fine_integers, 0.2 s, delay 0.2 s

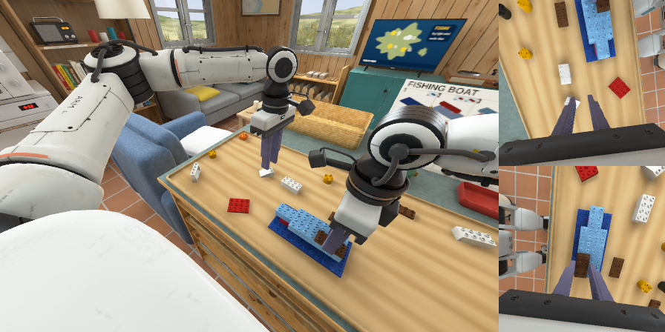R 383 5 72, 0 0 -100, 100 -4 0, 32. L 492 235 108, 0 0 -100, -99 11 0, 30. Base. Camera 138 50 432, 61 45 -65, 59 -80 0
38277,461,7209,22675,21728,27,3248,49242,23456,10821,20998,-23347,15,2968,0,0,0

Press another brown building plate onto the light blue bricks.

38398,-4150,8825,24064,20160,33,5860,49271,20572,10376,21000,-23346,16,2968,-21,-1,3
